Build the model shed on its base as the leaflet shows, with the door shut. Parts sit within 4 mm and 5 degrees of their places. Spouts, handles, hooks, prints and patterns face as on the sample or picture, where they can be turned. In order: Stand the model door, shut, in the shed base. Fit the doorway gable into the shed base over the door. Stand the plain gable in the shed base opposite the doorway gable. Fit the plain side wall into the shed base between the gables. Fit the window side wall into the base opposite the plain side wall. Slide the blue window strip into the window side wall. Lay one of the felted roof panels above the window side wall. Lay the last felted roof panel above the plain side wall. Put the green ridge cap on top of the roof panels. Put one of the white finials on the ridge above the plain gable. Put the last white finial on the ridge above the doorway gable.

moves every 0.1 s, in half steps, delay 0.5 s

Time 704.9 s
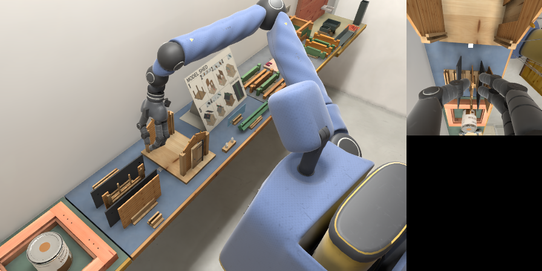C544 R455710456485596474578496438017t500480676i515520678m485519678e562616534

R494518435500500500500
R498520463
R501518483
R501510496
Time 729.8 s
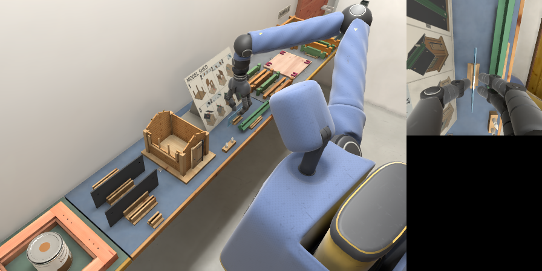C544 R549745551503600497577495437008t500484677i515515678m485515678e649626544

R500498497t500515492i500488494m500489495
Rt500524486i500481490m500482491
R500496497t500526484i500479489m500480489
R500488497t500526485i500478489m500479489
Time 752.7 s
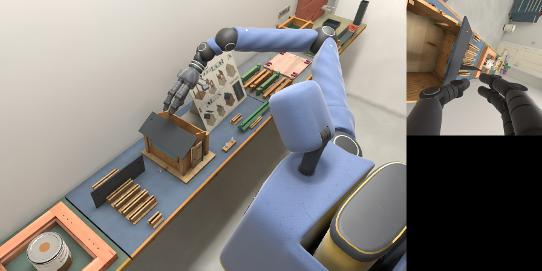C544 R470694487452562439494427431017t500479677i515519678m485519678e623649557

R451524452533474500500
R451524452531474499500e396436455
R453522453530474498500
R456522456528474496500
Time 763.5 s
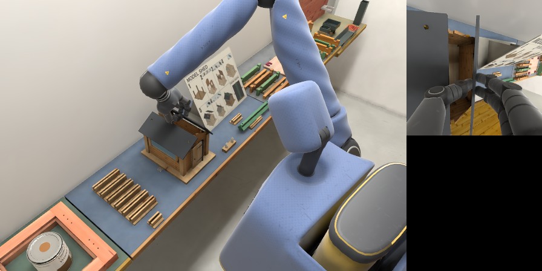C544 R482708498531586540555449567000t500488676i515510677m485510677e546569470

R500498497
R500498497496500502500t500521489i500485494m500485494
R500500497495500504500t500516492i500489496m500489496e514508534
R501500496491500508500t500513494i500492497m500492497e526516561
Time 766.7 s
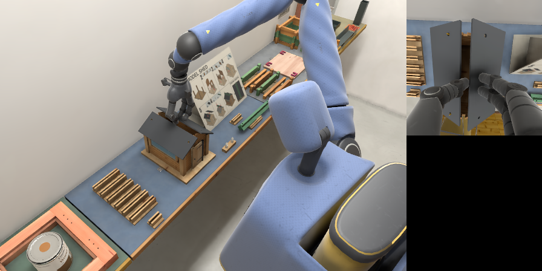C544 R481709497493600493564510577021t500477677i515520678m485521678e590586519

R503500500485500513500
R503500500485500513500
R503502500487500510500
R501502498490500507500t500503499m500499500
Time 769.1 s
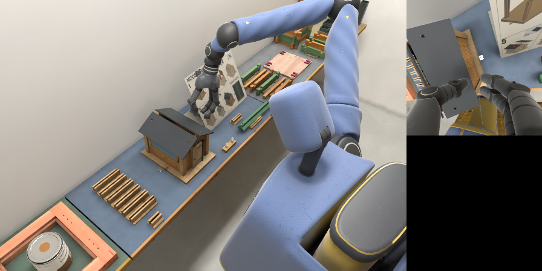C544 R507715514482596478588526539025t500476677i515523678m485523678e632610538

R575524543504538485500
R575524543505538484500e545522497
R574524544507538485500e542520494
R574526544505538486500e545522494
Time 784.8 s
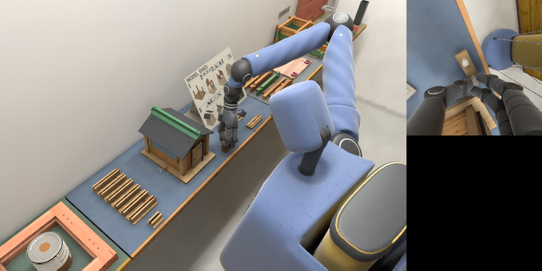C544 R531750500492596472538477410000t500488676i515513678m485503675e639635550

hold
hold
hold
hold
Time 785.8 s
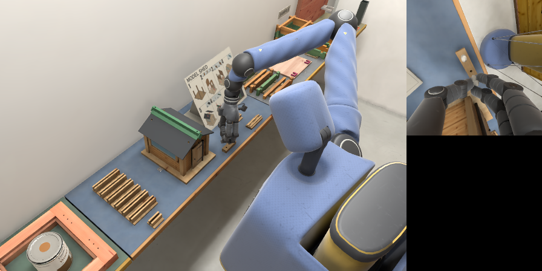C544 R531743500492596472538477410000t500488676i515514678m485503675e641633548

R464396495502534497500e494456478
R439410494502536497500e469454484
R416434491501538498500e443458492
R403450491501540498500e427464497
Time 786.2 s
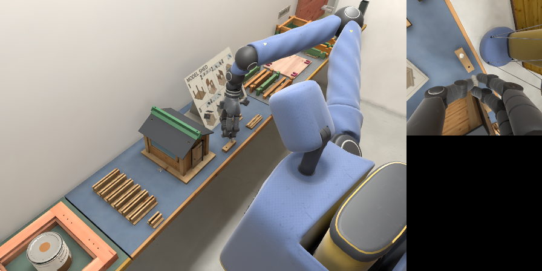C544 R531726500490596474526478406000t500488676i515514678m485503675e646625544

R397462496500540500500e420470499
R395468502500540500500e420478499
R394472510500540503500e421482497
R392476516500540503500e423488499
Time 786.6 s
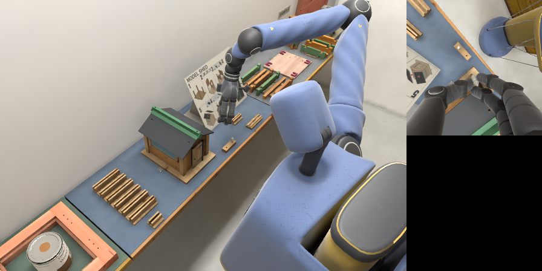C544 R520708499485597479501479402000t500488676i515513678m485503675e640615540

R393476521499540504500e423490499
R392478526499540504500e421494497
R392478528499540504500e424498497
R394478527499540504500e424500494
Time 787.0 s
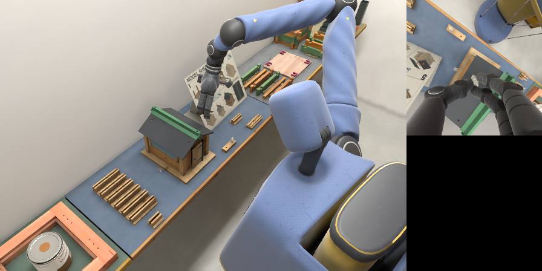C544 R500702500482597483476479405000t500488676i515513678m485503675e621608539

R399480526498538506500e429502494
R412484523498532506500
R439496516499522504500
R464506510500514503500
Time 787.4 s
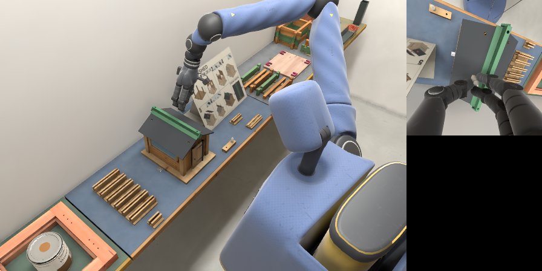C544 R475697506476596489448477418000t500488676i515513678m485503675e604605537

R485512503500508503500
R496510499
R500506497
hold
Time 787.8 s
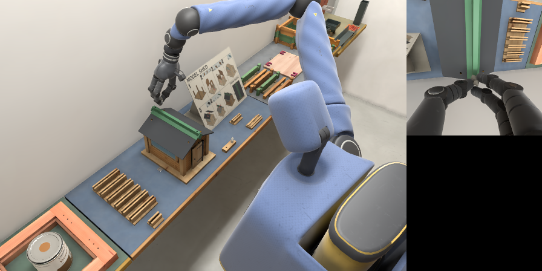C544 R458694511472596492432474431000t500488676i515513678m485503675e590605536

hold
hold
R501502498502500501500
R501506498503500500500
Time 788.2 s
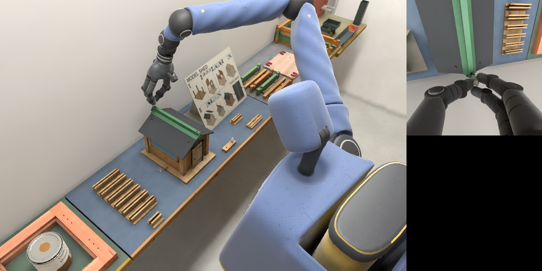C544 R455696512470595493429473435000t500488676i515513678m485503675e588607536

R500508497
R498506496
R500506497
R500506497
R500506497
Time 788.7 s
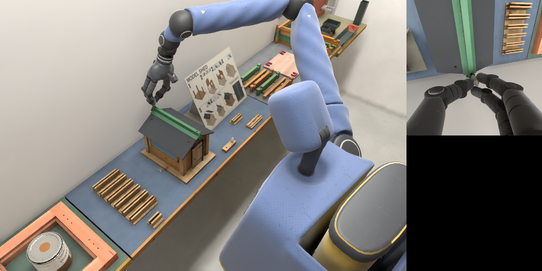C544 R455697512470595494429474434000t500488676i515513678m485503675e588607537

R500506497
hold
hold
Rt500508497i500487495
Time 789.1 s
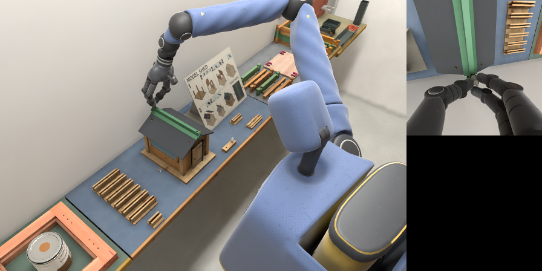C544 R455699512471595494429474434000t500488676i515513678m485503675e588608537

hold
hold
R501502496
R501506496
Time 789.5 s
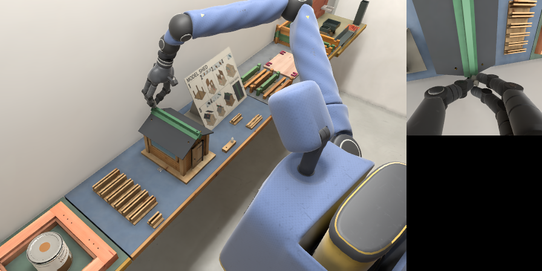C544 R455700512471595494429474434000t500488676i515513678m485503675e587608537

R500510497
R500510497e500506503
R501510496e500504503
R501506496500500500500
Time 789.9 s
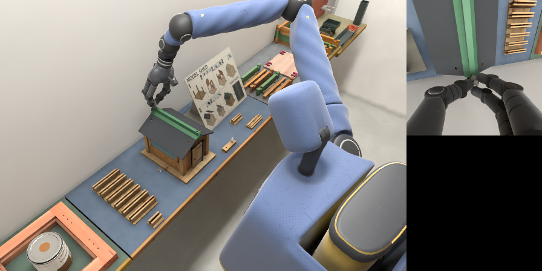C544 R455700512470595494429474434000t500488676i515513678m485503675e587609537

hold
hold
hold
R501502496t500504499i500493498
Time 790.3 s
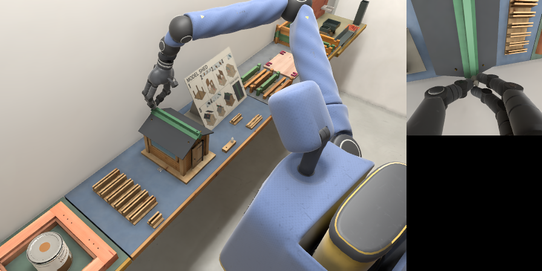C544 R455702512470595494429474434000t500489676i515514678m485503675e587609538

R501500496t500499500i500499500m500499500
Rt500498500i500501500m500502500
R500498497t500497500i500502500m500503500
R500496497t500497499i500503499m500505500
R500494497t500493500i500506499m500511501
R501494496m500512502
Rt500495501i500503500m500510503
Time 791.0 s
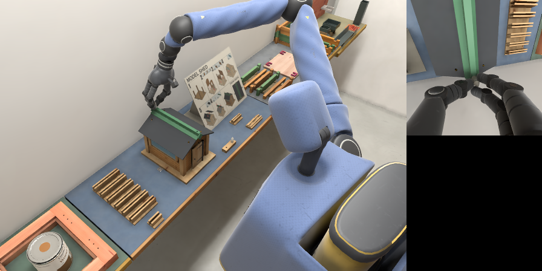C544 R455702512470595494429474434000t500487676i515515679m485503675e587609538

Rm500506502
Ri500499500m500504501
hold
hold
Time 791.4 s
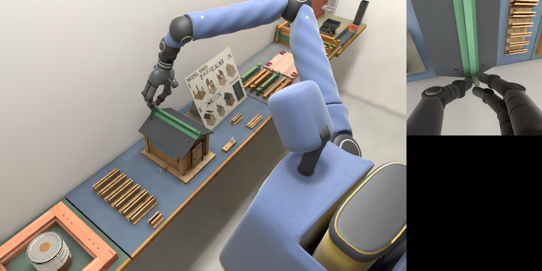C544 R455702512470595494429474434010t500482676i515519678m485511675e588609538

R500484497
R500470497
R500450497
R504440498500498500500e511476486
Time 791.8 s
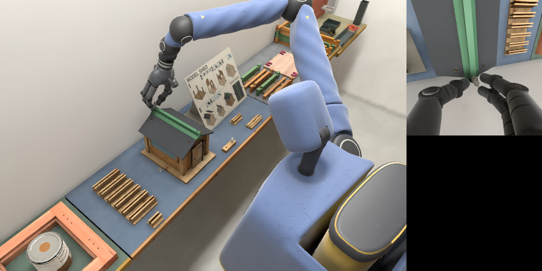C544 R455702512470595494429474434019t500479676i515520678m485520678e588609538

R522444497501490498500e525474487
R546460495501482498500e542482494
R569492495502472497500
R584514496502464497500
R589528495504462495500
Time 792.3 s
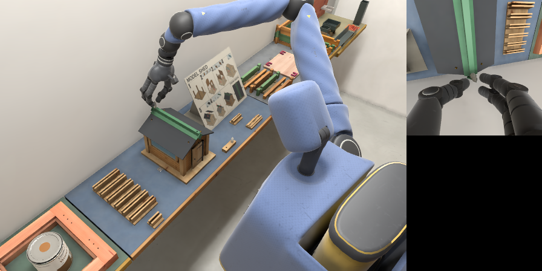C544 R455695512470595494429474434019t500479676i515520678m485520678e589605535

R590530494502462497500
R589532493502462497500e570516511
R590536494501460496500
R590540494501462496500
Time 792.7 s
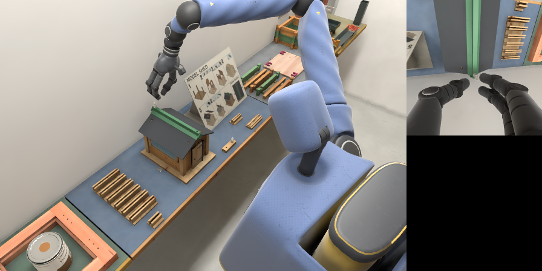C544 R468690512473596491443476422019t500479676i515520678m485520678e601603536

R590548494500462497500
R589554495501462498500e567532514
R589558495500460500500e567534511
R588562494498462499500e564538512
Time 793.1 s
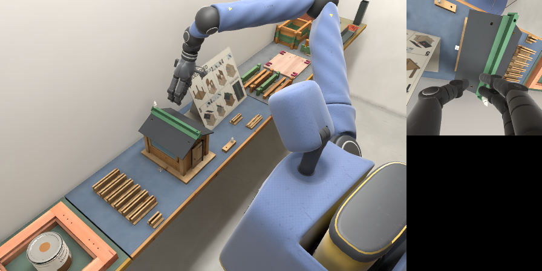C544 R487697511478596486466479408019t500479676i515520678m485520678e615607538

R586564493498464499500
R583566493500464500500
R585570495499464502500
R581568497497466500500e557546508
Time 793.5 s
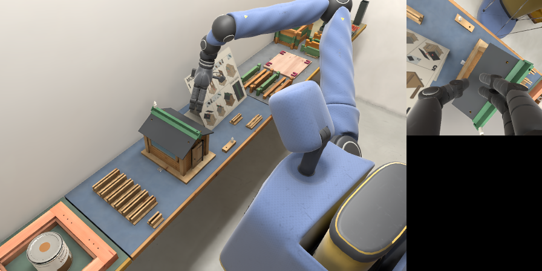C544 R504707510482597482489479403019t500479676i515520678m485520678e630613541

R576566496497468500500e549542505
R559556495499474502500e540536503
R544548496499480502500
R525534497
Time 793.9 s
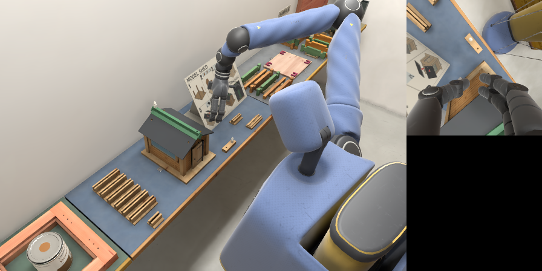C544 R524723509487596476518479404019t500479676i515520678m485520678e643623543

R510522497501496498500
R501510496
R498502496
hold
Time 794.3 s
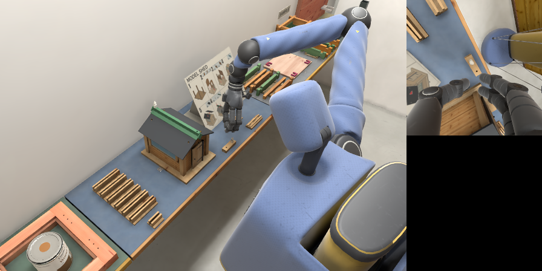C544 R537736509491596472537477410019t500479676i515520678m485520678e652630544

hold
R500506497
R498516499
R498532499
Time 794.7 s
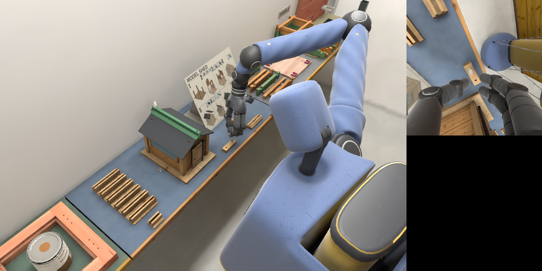C544 R539740509492596472538477410019t500479676i515520678m485520678e652632545

R500540497e501536516
R501540496e504546518
R500530497t500504500i500496500m500497500e503542515
R500520497t500505500i500495500m500496500
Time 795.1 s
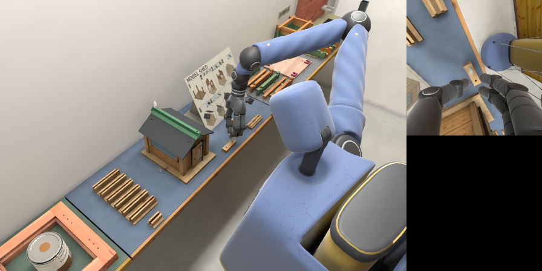C544 R539741509492596473538478410019t500479676i515520678m485520678e651633546

R500512497i500495500
Rt500505500i500495500m500496500
Rt500505500i500495500m500496500
Ri500495500m500496500
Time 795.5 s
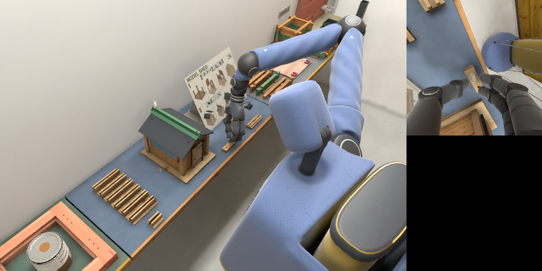C544 R539750509492596472538477410017t500479676i515519678m485519678e650640549

Rt500499500i500500499m500496501
Ri500500499m500496500
Rm500495500
Rt500503499i500498499m500499499
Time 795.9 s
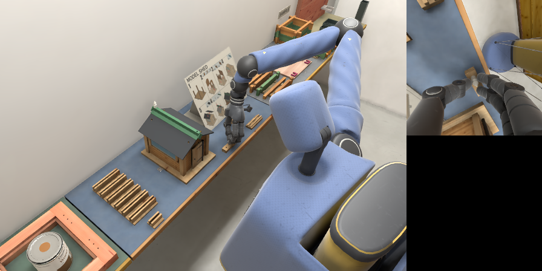C544 R539751509492596473538477410007t500485677i515514678m485515678e650641549

Rt500508497i500494498m500497498
R500496497t500512495i500491497m500495497
R500488497t500512495i500490496m500494497
R500480497
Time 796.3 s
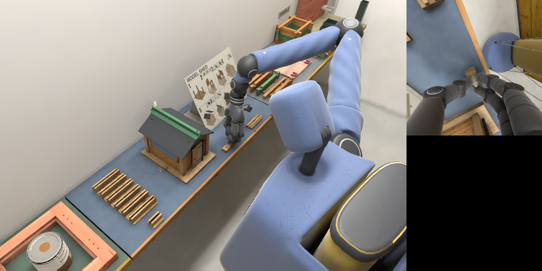C544 R539751509492596473538478410005t500484677i515514678m485510678e650641549

R501470496t500510496
R500464497i500489496
R500468497m500499500
R500476497
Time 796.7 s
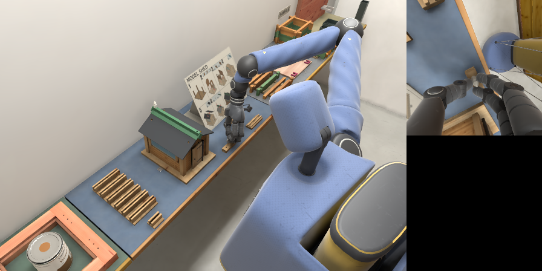C544 R539750509492596473538478410000t500488676i515513678m485504675e650641549

hold
R500494497
hold
hold
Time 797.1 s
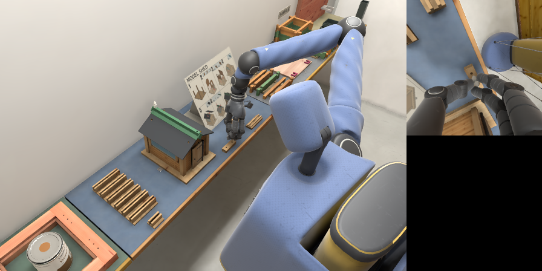C544 R539744509492596473538478410000t500489676i515514678m485504675e651639548

R495490494500504500500
R489478489500510500500e501490496
R480460480501518498500e495478494
R471442472504526498500e489470491
R466430466504532498500e486466489
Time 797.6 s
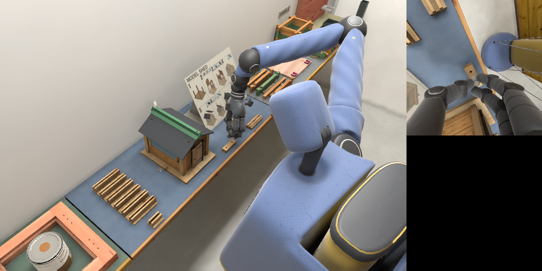C544 R539743509492596473538478410000t500489676i515514678m485504675e651638548

R461424462502536497500e483462489
R460422464501536498500e483460487
R458424463501536498500e480458487
R459428461500538500500e480462487
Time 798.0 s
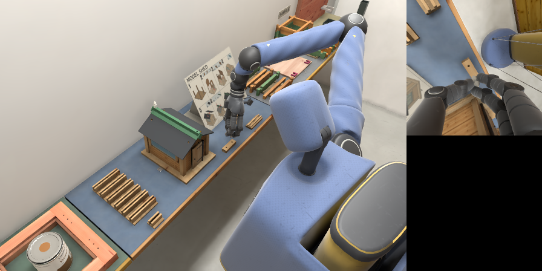C544 R535736506490596475527478406000t500489676i515514678m485504675e649634547

R459434461500538500500e477464487
R459440461500536500500e477466487
R459444461499536502500e474466485
R458448463499538502500
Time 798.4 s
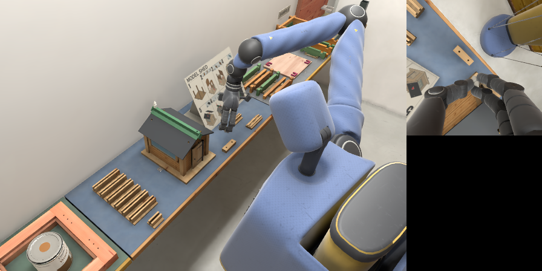C544 R525719498485597481498480402000t500489676i515514678m485504675e644624544

R459454461499538502500
R458462460498538503500t500508497i500488496
R459466461498538503500
R459468461498538503500e467472487
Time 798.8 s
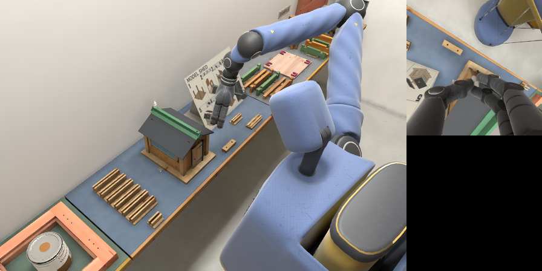C544 R518708491480597485475480405000t500489676i515514678m485504675e638615540

R461468462496536505500e469472484
R463472466496532505500
R469478471496526502500
R479492479496518502500i500487495m500498500
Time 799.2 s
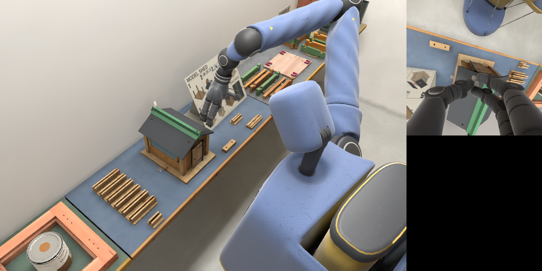C544 R509700484475596490450479416000t500488676i515514678m485504675e629608538

R488504486499512502500
R496512495
R498510496
R500506497
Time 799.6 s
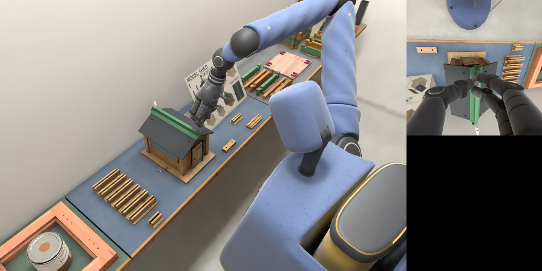C544 R501694477472596494433476430000t500488676i515514678m485504675e622601534

hold
hold
hold
R498502496
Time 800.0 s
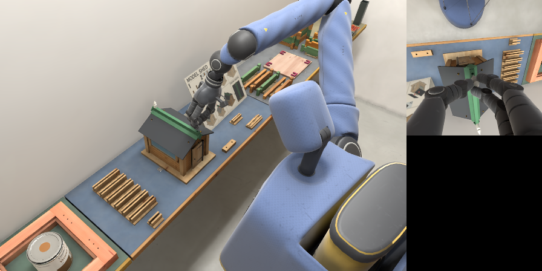C544 R500696476471595495429475434000t500488676i515513678m485503675e619601535

R496506495502500501500
R498510496
R501510496
R501510496
R500508497
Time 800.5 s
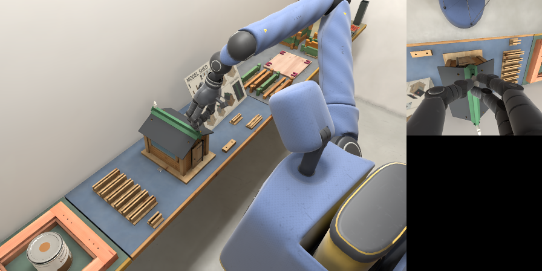C544 R500697476471595495429475434000t500488676i515513678m485503675e618602535

hold
hold
hold
hold
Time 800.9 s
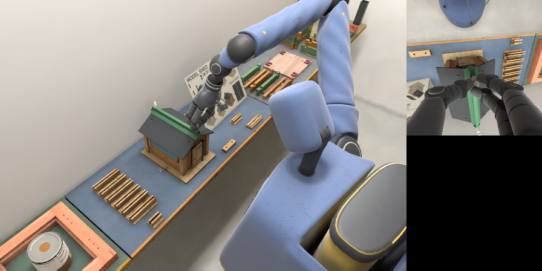C544 R499699476470595495429475434000t500488676i515513678m485503675e617603535

hold
R498500496
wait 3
R500502497e504498498
R500506497e503500500
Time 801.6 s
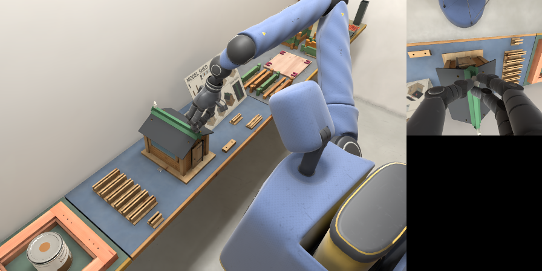C544 R499700476470595495429475434000t500488676i515513678m485503675e617603536

R500508497503500500500e500504503
R498508499
R498506499
R500506497
